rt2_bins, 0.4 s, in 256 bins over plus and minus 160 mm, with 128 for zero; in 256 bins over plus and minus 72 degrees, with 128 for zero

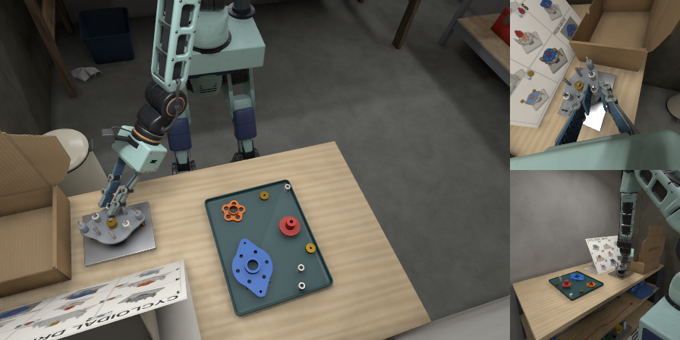R 479 -314 85, 39 -60 -70, -84 -54 -1, 19. Base. Camera 905 -142 806, -51 21 -83, 27 96 8

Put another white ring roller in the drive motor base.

0 132 135 158 128 128 129 218 128 128 128
